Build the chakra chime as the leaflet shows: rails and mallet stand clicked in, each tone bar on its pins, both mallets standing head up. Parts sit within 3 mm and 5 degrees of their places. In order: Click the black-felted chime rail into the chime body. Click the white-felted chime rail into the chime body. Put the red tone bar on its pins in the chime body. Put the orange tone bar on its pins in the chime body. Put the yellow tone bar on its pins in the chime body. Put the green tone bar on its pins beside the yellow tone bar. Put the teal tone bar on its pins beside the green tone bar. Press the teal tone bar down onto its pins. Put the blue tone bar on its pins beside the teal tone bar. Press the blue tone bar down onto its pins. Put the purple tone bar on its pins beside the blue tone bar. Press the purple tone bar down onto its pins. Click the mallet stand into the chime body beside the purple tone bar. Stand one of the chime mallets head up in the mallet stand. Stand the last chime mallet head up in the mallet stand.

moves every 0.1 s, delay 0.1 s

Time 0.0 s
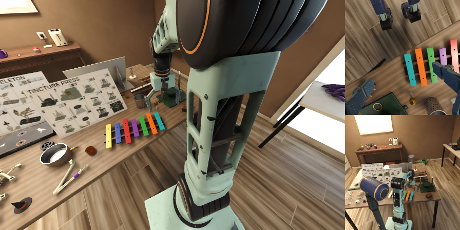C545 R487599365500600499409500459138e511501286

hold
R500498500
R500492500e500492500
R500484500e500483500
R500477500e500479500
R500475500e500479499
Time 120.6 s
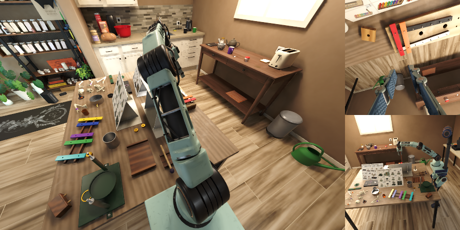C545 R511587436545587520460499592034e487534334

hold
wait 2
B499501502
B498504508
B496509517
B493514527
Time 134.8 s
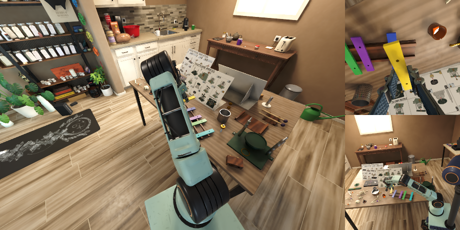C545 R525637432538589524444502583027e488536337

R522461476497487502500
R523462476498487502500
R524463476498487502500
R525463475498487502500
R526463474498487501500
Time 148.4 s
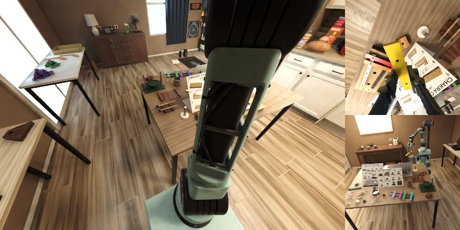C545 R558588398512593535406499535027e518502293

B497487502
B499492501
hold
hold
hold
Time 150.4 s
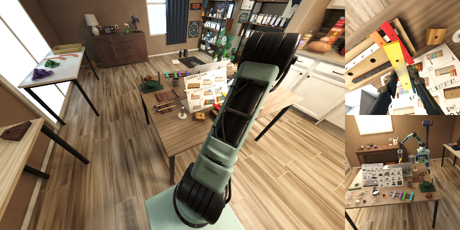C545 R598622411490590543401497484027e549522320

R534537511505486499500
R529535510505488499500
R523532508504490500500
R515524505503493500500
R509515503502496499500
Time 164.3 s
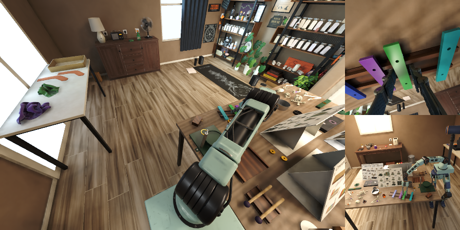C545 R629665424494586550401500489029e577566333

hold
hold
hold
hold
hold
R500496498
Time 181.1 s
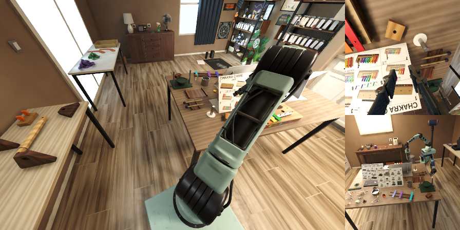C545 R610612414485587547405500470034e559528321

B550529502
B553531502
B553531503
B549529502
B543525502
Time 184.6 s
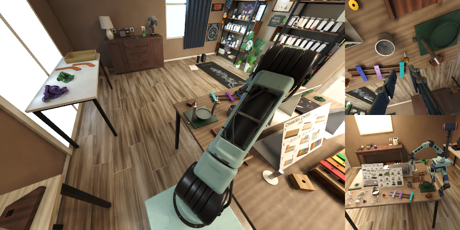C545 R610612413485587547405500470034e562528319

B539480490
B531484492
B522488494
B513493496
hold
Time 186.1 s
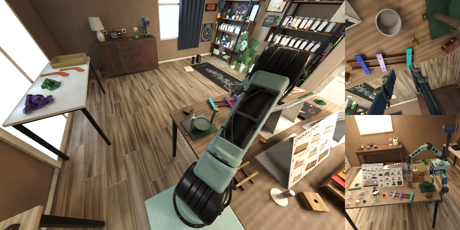C545 R606617418486587547404499472039e561529321

R481529526500505500500
R480532527500505500500
R480532526501505499500
R481532525501505499500
R482532524501505500500
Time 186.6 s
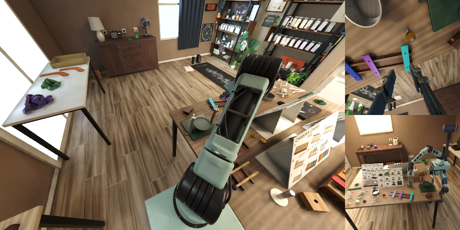C545 R596633431490587548402500481039e557536330

R485530522501505500500
R489526517501504500500
R493518511501503500500
R495512507
R498506503
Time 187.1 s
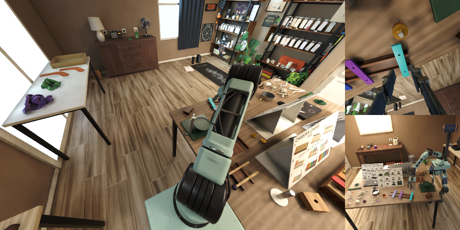C545 R589647441494587550401500488039e554545339

hold
hold
hold
R500504502
R500509505
R500515509
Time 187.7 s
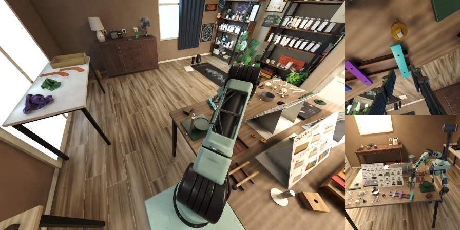C545 R589649442494586550401500488039e555547340

R500520512
R499523513
R499524513
R499520511500501499500
R499515509
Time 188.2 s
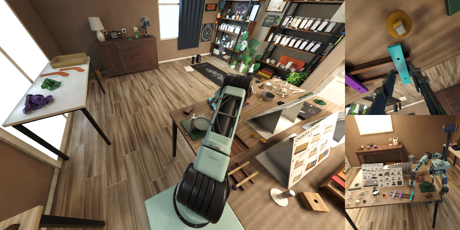C545 R589660448494587550401500488039e555558345

R499508506
R500505503
hold
hold
hold
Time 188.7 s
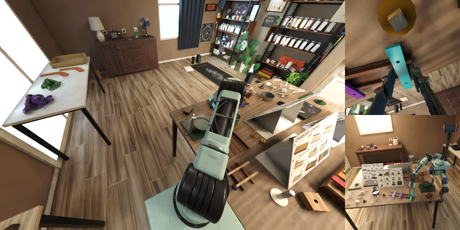C545 R589664451495587549401500489039e555563347

R500500500500500500461
hold
hold
hold
hold
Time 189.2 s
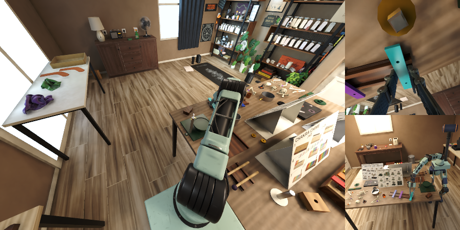C545 R589664451495587550401501489027e555563347

hold
hold
hold
R500496498
R500491495
R501482493500499500500
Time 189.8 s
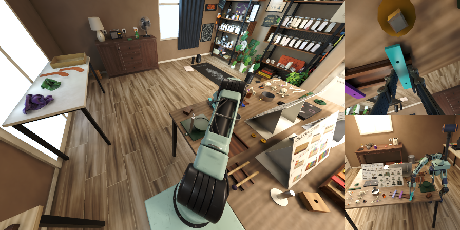C545 R589664450495587549401500489027e555563347

R501475491500497500500
R501467489499496500500
R501463488499496501500
R501461489499496500500
R500460489499495500500
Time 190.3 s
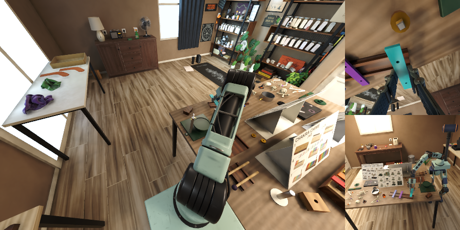C545 R589649445492587549401500484027e555551342

R499460489499495500500
R499460489499495500500
R499460489499495500500
R498461489500495501500
R496460489500494501500
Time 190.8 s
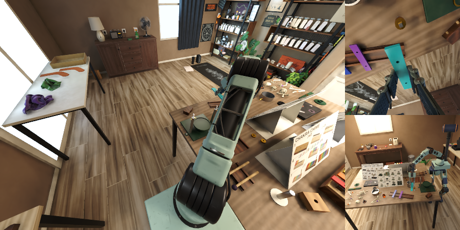C545 R589625438488587547403500474027e554537333

R496460489499494500500e494485490
R495461489499495500500e493486491
R493462489500495500500
R493462488500495500500
R491462488500495501500
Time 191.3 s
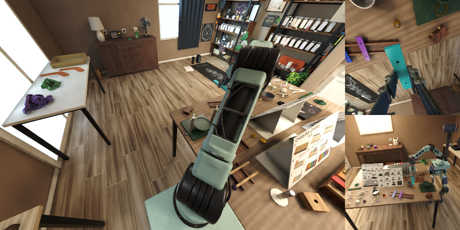C545 R586605433483588545406500465027e551529328

R491467490499496501500
R491473492499496500500
R493481494500497500500
R495487496
R498494498
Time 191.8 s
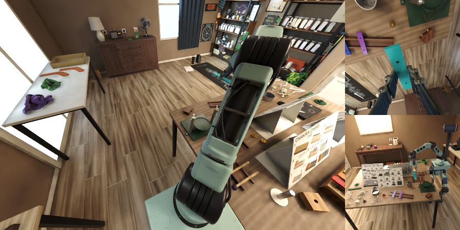C545 R581588428480588544409500458027e548523323

hold
hold
hold
B499501500
B495503502
B487506504
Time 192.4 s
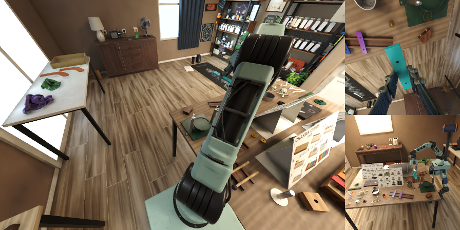C545 R581588427480588544409500458027e548523322

B478511507
B469516509
B462520512
B455523514
B449526516
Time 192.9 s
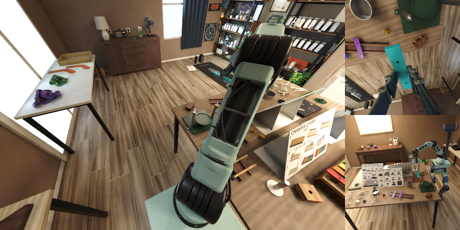C545 R581588427480588544409500458027e548523322

B445528517
B442530518
B441530519
B440530519
B442530518
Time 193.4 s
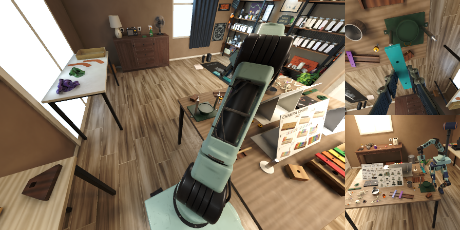C545 R581587428480588544409500458027e548523323

B444529517
B449526516
R500500500 B454523515
B460520513
R499500500500499500500 B468517510
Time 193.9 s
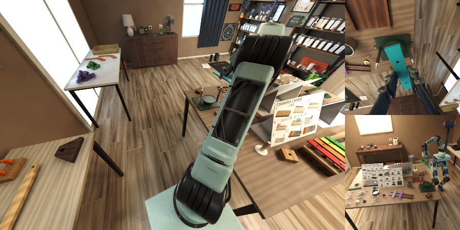C545 R581587428480588544409500458027e548523322

B476513507
B485508505
B493503502
B493500501
B483498503
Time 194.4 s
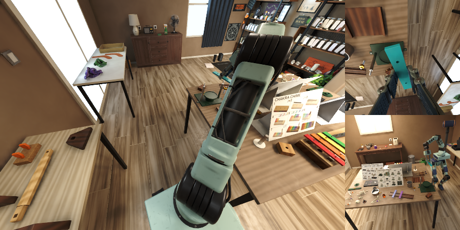C545 R581587427479588544409500458027e549523322

B469497505
B456496507
B448496508
B442495509
B439494509
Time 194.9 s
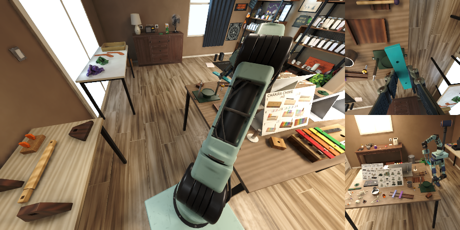C545 R581588427479588543409500458027e548523322

B440494510
B445495509
R499500501 B453496508
B462497506
B475498504
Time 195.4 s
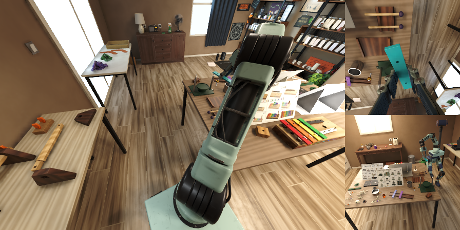C545 R581587428479587544409500457027e548523323

B488499502
B495497499
B492493496
B482486492
B472480489
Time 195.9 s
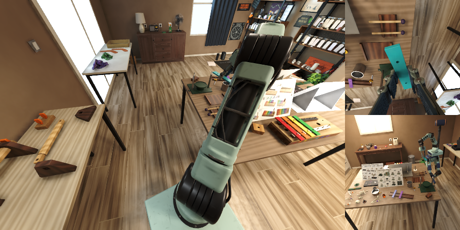C545 R581588427480588543409500457027e550523321

B465475486
B460472484
B456468482
B454467481
B454467481
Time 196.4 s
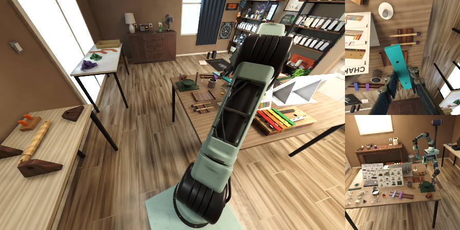C545 R581587427479588544409500458027e548523322

B456468482
B459471484
B465474486
B472479488
B479485491
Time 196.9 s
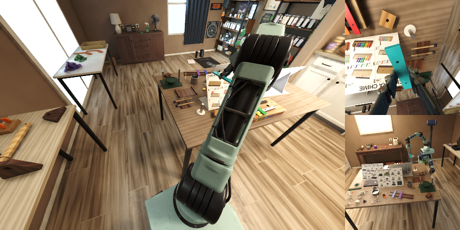C545 R581587428479587544410500457027e550523322

B488491495
B496496497
B501496494
B503491486
B504483478
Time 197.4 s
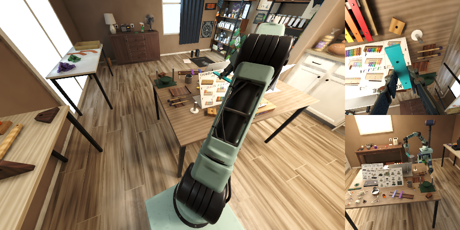C545 R581587428479588544410500457027e549523323

B505476470
B506472464
B507469459
B508467456
B508465454
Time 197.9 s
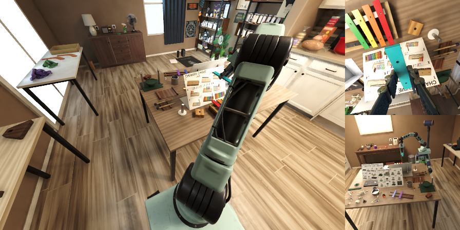C545 R581587427479588544409500457027e548523323

B507466455
B507467457
B507470461
B506474465
B505480472
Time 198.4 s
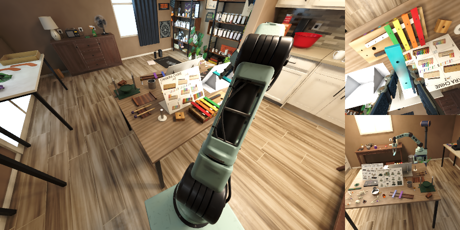C545 R581588427479588544410500457027e548523322

B504485480
B502491488
hold
hold
hold
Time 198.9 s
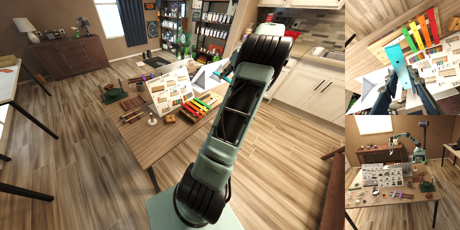C545 R581588427479588544410500457027e548523323

hold
hold
hold
R499506502500499500500
R497513505500498500500
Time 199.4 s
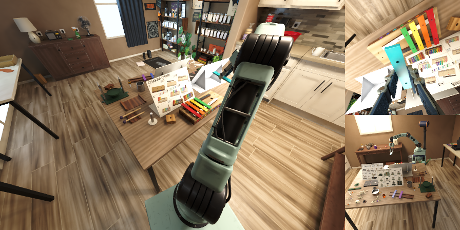C545 R581588428479588544410500457027e548523323

R494524508500497500500
R492533511500496500500
R491542514501495500500
R490547516501494500500
R489549516501494500500
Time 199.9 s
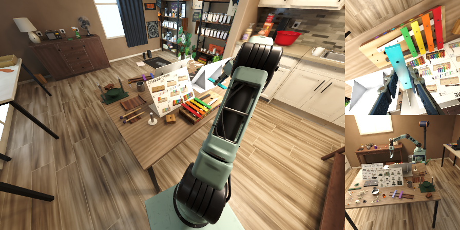C545 R577605433476587542413500450027e550529328

R489550515500494500500
R490551514500494500500
R492549513501494501500
R493545511501494501500
R495538508501495500500
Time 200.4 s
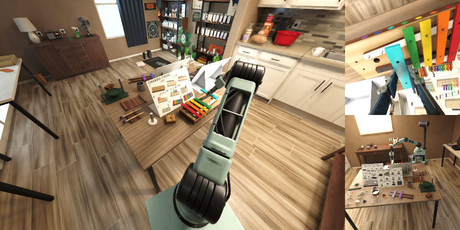C545 R571635442469587539421499439027e556547339

R496527505501497500500
R498517503501498500500
R500507501
hold
hold
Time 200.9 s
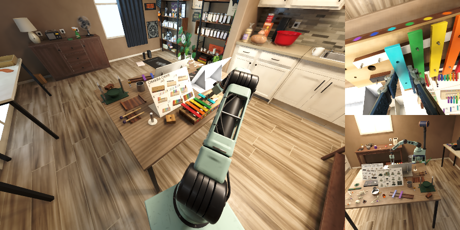C545 R570644443468587538423499436027e557553342

hold
hold
R499501500
R499504500
R499507499
R499508499
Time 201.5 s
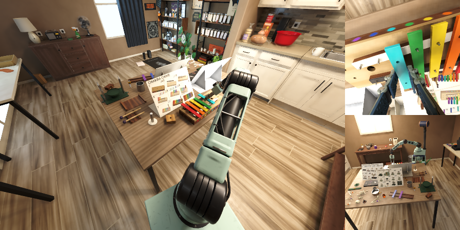C545 R570645443468587538423499436027e557553342

R500508500
R500508500
R500507500
R500505500
R500503500
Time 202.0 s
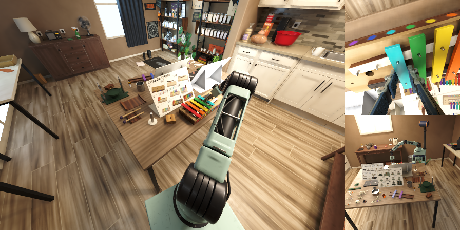C545 R570649443468587538423500436027e557555343

hold
hold
R500500500500501499510
R500500500500501499507
R500500500499500500500
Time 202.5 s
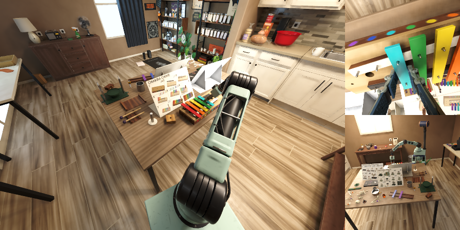C545 R570650443469587539422500437031e557555343

hold
R500500500
R500496499
R498491498500501500500
R494485495499503500500
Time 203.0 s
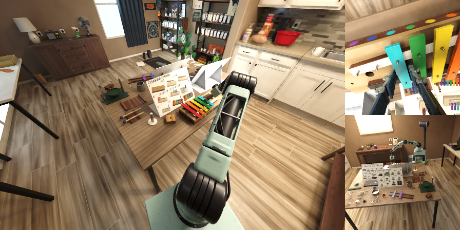C545 R569648443469587538422499437034e557554342

R487482490498505500500
R476480481497508500500
R465482472495511500500
R466485471495515499500
R464491470494516500500
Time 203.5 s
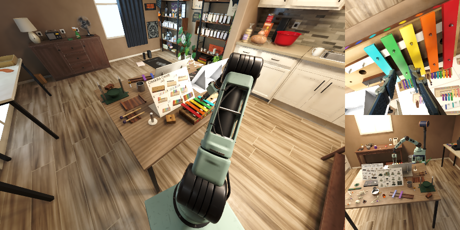C545 R557639432477589539412498453034e545533334

R462494468494515499500
R461495468495515499500
R460496467495516499500
R461496467495516499500
R461497468496516499500
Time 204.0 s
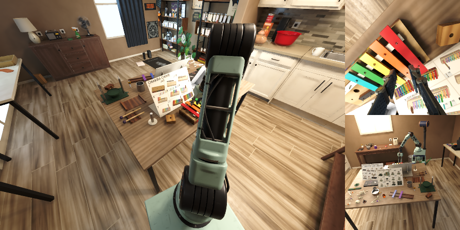C545 R537636416489592536402496479034e529519325

R461498468497516499500
R461498468497516499500
R461498468497516499500
R461498468497516499500e458492475
R460498467498516498500
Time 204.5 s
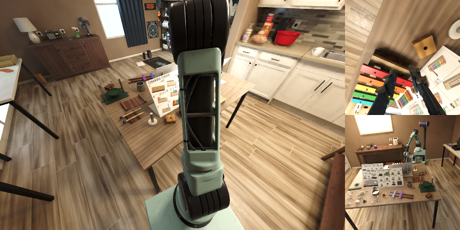C545 R514635396503594533401498513034e503509309

R460499468498516498500
R461499469499516498500
R465499471499515498500
R470499475499512499500
R478499483500509499500
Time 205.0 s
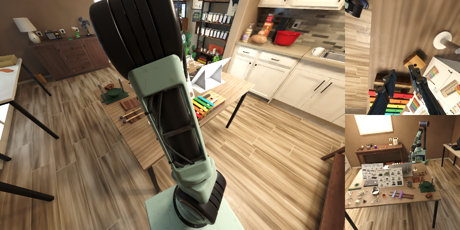C545 R495633380515594530408502540034e485508294

R487500489500506499500
R493500494
hold
hold
hold
hold
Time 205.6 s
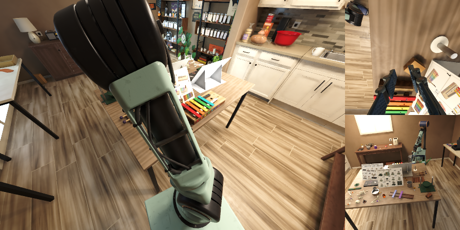C545 R491633377517594529411503545034e482509291

hold
B500502500
B498505501
B496510501
B495516501
B494522502
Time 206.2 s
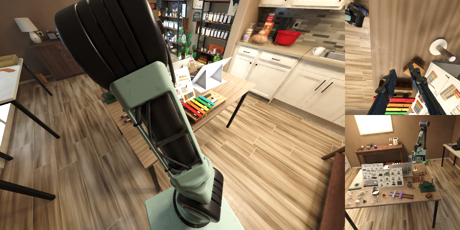C545 R491633377517594529411502545034e482509292

B492526503
B491529503
B490532503
B490534503
R500500500 B489535503
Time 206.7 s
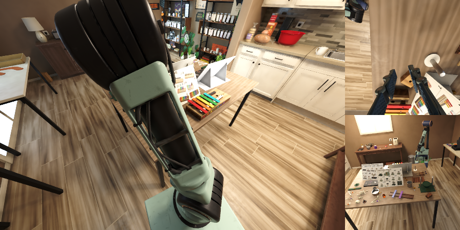C545 R491633377517594529411503545034e482509291

B489535503
B489535504
B490533504
B490531503
B491528502
